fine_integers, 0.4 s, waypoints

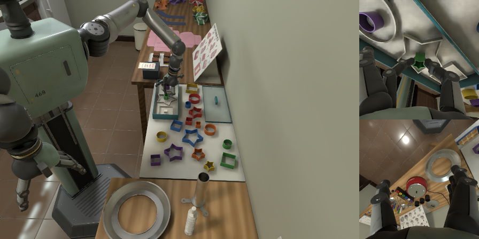R 439 -205 355, 0 0 -100, 0 100 0, 126, tips 0 -75 145, 23 74 147, 0 74 147, -23 74 147. L 172 583 51, -13 -15 -98, 96 -28 -9, 19, tips 0 20 145, 23 -94 136, 0 -16 147, -23 -94 136. Base. Camera 860 -241 896, -41 58 -70, 79 61 5
43942,-20459,35548,-5,-31396,18,12610,0,-7530,14509,2303,7362,14674,0,7362,14674,-2303,7363,14674,17159,58340,5117,24606,18568,-3097,1851,0,1979,14475,2303,-9396,13613,0,-1642,14659,-2303,-9396,13613,0,0,0

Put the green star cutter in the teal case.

43955,-20528,35528,2,-31408,5,12610,0,-7528,14510,2303,7360,14675,0,7360,14675,-2303,7360,14675,17141,58319,4496,24687,18363,-3062,388,0,1766,14400,2303,-9375,13629,0,-1343,14662,-2303,-9375,13629,11,15,-11
